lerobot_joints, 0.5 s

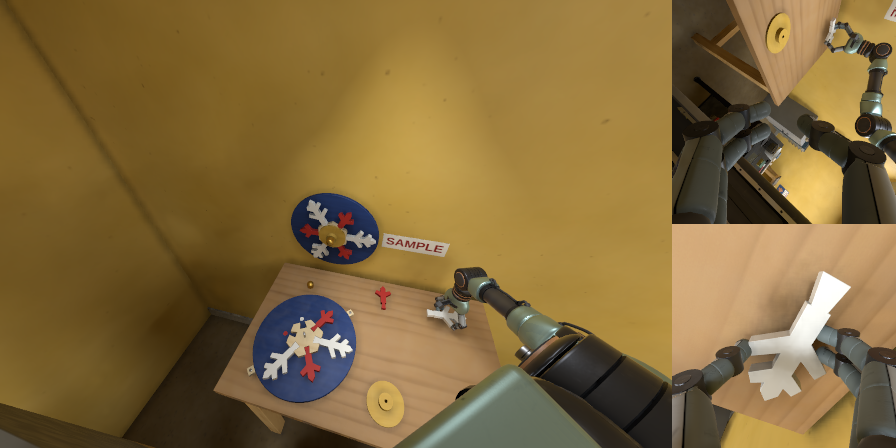R joints -6 49 65 54 -68 -13, 337 -606 885, 0 0 -100, 99 -13 0, 58, tips 0 -38 145, 12 37 146, -12 38 146. L joints -49 -1 141 -123 94 -69, 155 35 1089, -4 -85 -53, 34 -51 79, 25, tips 0 21 145, 12 -20 147, -12 -20 147. Torso joints 917. Base. Head -26 39. Camera 128 -40 1690, 70 -34 -63, -44 -90 0
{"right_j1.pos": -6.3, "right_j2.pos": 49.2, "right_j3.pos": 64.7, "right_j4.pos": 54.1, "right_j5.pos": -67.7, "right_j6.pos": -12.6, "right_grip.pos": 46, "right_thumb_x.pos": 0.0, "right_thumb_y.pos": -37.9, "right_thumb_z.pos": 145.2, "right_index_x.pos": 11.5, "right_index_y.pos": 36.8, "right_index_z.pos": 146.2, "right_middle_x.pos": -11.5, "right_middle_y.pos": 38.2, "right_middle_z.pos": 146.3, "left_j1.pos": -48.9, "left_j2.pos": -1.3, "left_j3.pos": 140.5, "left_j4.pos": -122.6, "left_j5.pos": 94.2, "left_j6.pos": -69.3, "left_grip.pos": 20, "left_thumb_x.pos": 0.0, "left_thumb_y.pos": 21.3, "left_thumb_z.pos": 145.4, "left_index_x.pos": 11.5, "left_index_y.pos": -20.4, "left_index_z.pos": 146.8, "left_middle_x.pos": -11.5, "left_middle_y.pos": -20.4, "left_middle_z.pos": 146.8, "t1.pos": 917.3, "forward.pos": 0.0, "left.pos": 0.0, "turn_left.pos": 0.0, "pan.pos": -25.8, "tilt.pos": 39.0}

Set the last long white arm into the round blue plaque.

{"right_j1.pos": 0.9, "right_j2.pos": 40.3, "right_j3.pos": 79.5, "right_j4.pos": 40.7, "right_j5.pos": -83.1, "right_j6.pos": -35.5, "right_grip.pos": 35, "right_thumb_x.pos": 0.0, "right_thumb_y.pos": -21.8, "right_thumb_z.pos": 142.2, "right_index_x.pos": 11.5, "right_index_y.pos": 23.7, "right_index_z.pos": 144.4, "right_middle_x.pos": -11.5, "right_middle_y.pos": 24.2, "right_middle_z.pos": 144.5, "left_j1.pos": -48.9, "left_j2.pos": -1.3, "left_j3.pos": 140.5, "left_j4.pos": -122.6, "left_j5.pos": 94.2, "left_j6.pos": -69.3, "left_grip.pos": 20, "left_thumb_x.pos": 0.0, "left_thumb_y.pos": 21.2, "left_thumb_z.pos": 145.7, "left_index_x.pos": 11.5, "left_index_y.pos": -20.8, "left_index_z.pos": 146.9, "left_middle_x.pos": -11.5, "left_middle_y.pos": -20.8, "left_middle_z.pos": 146.9, "t1.pos": 917.3, "forward.pos": -0.1, "left.pos": 0.1, "turn_left.pos": 0.0, "pan.pos": -25.6, "tilt.pos": 39.0}
